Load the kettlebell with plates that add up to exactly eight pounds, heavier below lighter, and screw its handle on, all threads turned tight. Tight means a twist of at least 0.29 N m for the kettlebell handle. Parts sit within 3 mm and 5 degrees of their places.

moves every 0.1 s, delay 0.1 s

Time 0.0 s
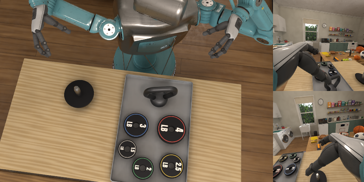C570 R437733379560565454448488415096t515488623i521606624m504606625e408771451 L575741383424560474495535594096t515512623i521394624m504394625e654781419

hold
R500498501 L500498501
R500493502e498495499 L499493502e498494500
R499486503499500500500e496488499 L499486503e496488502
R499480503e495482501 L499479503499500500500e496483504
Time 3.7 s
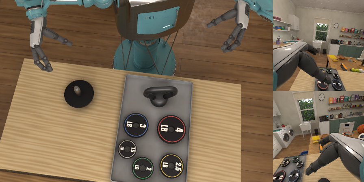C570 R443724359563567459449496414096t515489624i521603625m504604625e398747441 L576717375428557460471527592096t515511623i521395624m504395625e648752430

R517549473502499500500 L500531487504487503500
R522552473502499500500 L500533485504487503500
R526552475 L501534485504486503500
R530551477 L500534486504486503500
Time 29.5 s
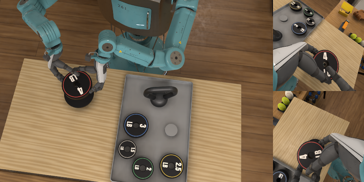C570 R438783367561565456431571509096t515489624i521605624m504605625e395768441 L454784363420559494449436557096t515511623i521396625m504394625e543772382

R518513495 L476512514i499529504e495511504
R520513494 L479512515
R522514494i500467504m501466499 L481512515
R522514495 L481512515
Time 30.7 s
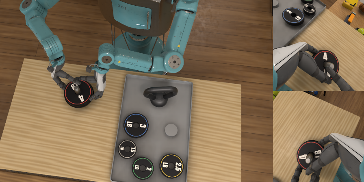C570 R435808367561566456430571509096t515489624i521604625m504605625e393780448 L451809363419559494449436557096t515511623i521397625m505395624e545785385

R508497500 L494497509i499526504
R498497504 L504496505i499524503m500530499e518505497
R494496505i500476503m500473498 L508495502i500520503e521503496
R494495506i500484501m500482498 L508494501i500513501m499519498
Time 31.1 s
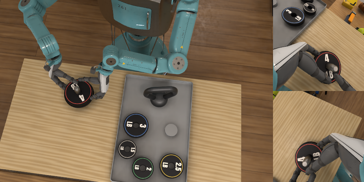C570 R431809369564563456432573506084t515489624i521589629m505588626e391781452 L455810362418557497452434558084t515511623i520412628m506411626e550787385

R495497504i500495500m500490499 L506498501i500498499m499511499
R494500502i500520498m500504501 L505500500i500480498m499504500
Ri500526496m500523501 L504500498i501476497m499485502
Ri500521496m500526500 Li501479496m499475501
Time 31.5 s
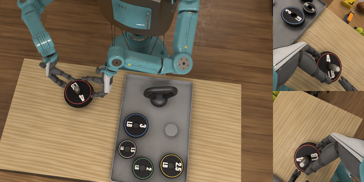C570 R429808370567560456435576504080t515490624i521589629m505581626e388781455 L457809363416554499457432559079t515511623i521413629m505422626e555787384

Ri500511497 Li500488497m499478499
Rm500509499 Lm499487498
hold
R498494497500501500500t500501500i500499500m500500499 L499495495500501500500t500498501i500501500m500499500
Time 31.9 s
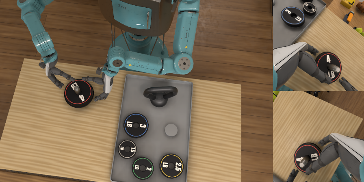C570 R429808370567559456435576503096t515490624i521603625m504604626e388781455 L457808362415553500457432559096t515511623i521396625m504397625e555787384

R495485490501502500500i500499500m500499500 L499486485500503500500
R495476482501504500500t500504501i500501500m499500500 L499477474500505500500t500497501i500502500m500502500
R499470476500507500500t500502500i500502499m500498500 L502470465500507500500
R503471470500509500500t500502501i500502499m500499500 L501471458500509500500t500498501m500499500
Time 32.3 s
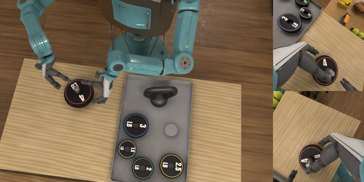C570 R427802366566560455435576506095t515491624i521599626m504603625e390779451 L457803357415553503459432561095t515509624i521402626m504397626e555784383

R507478462500510500500t500506501i500501500m500498500 L498477452500510500500t500493501i500498499m500501500
R510487457500511500500t500503500i500504499m500498500 L495486450500511500500t500498500i501495499m500502500
R512493457499511501500i500502499m500496500 L494492451499510500500t500498500i501497499m500504500
R511496461499510501500t500500499i500500499m500495500 L495496457499509500500t500499500m500505500
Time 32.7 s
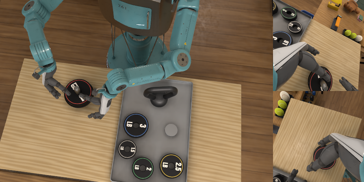C570 R430793349558560445437576516089t516497625i521600626m504601625e399772438 L456794336417553518470431566089t515505625i521402627m504399625e550774381

R508498469499509500500i500497499 L495498466499507500500i500499499
R505499478499506500500t500505501i500499500 L497499477499505500500
Rt499500500i500499500 L498500489t500500499i500496498
R501499497i500499500 Lt500499500i500493498m500501500
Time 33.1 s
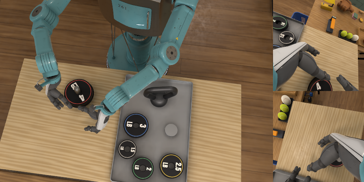C570 R433792337552559439439576522084t516499625i521598626m504597625e410768428 L455792323419553526477431569084t515504625i521405627m504403625e537764383

Lt500491501i500498500m500504500
Rt500499500 Lt499500500i500495498m500500499
Lt500502500i500498499m500499500
Lt500504499i500500499 B501504502
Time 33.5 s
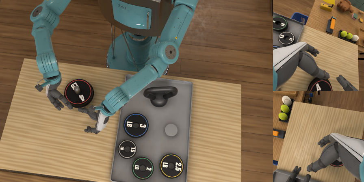C570 R434792337552559439439576522085t515497624i521597625m504597625e411768428 L455793323419553525476432569081t515500625i521402626m504405625e536763383

Li500502499 B504514506
B507525510
B510536514
B513545518
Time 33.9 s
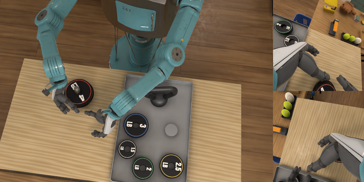C570 R443792331553559440439576521085t515497624i521597625m504597625e416768423 L465793318419554523475432569084t515503624i521403625m504403625e542763381

B515553522
B516558524
B516561525
B517562525
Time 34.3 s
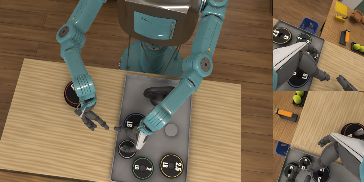C570 R475792313557559444437576516085t515497624i521597625m504597625e440768404 L497793301417554518470432567084t515503624i521403625m504403625e568763370

B517562525
B516559524
B514553522
B513546519
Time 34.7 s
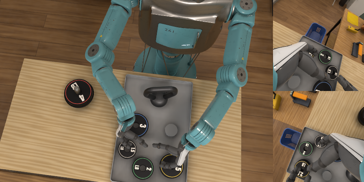C570 R512792295561560448436576512085t515497624i521597625m504597625e471768384 L535793285416553511465432564084t515503624i521403625m504403625e601763359

R498500501500501500500 L498499501500500500500 B511538516
B508528512
B504517507
hold
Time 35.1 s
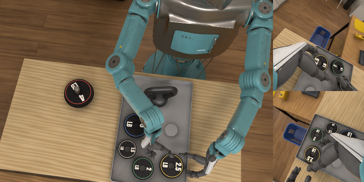C570 R534792286563560450435576510085t515497624i521597625m504597625e491768371 L558793277416553508463432563084t515503624i521403625m504403625e622763354

hold
hold
hold
hold
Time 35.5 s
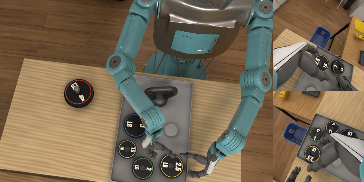C570 R534792287563560450436576510085t515497624i521597625m504597625e493768371 L557793278416553508463432563084t515503624i521403625m504403625e624763354

hold
hold
R504509500 L501509501
R508518499 L502519502
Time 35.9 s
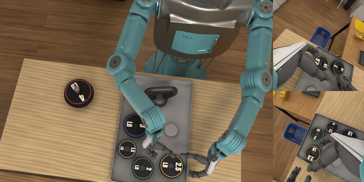C570 R534792287563559450436576509085t515497624i521597625m504597625e493768371 L558793278416553508463432563084t515503624i521403625m504403625e624763353

R509525498500499500500 L501526502
R507526498 L500525502
R504522498 L499522502
R503518499 L499519501
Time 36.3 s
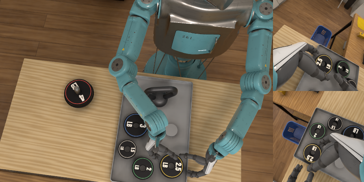C570 R538802286564560451436576509085t515497624i521597625m504597625e495772371 L558803279416553508463432563084t515503624i521403625m504403625e626769354

R502517499 L498517501
R502517499 L498517501
R502515499 L498516501
R503514499 L498514501
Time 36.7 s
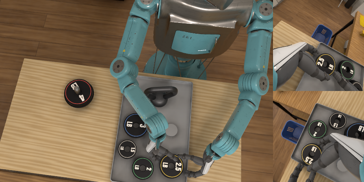C570 R538809285564559451436576509085t515497624i521597625m504597625e496776372 L557810279416553508463432563084t515503624i521403625m504403625e626773355

R504509498 L496509502
R505503497 L494505504
R506500496 L492504505m498496500
R508500495 L492504505m498495500
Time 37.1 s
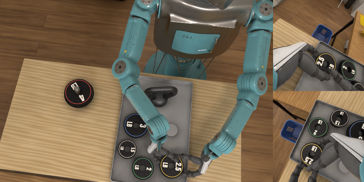C570 R540812285563560451435576509086t515497624i521597625m504598625e497778371 L556812280416554507462433564083t515503624i521403625m506406625e625775355

R511500494 L490504505
R512500494 L488505506m497497500
R513501494i500497501m500494502 L487505506i500501501m497498501
R513502494i501495501m500492502 L486506507m497500502
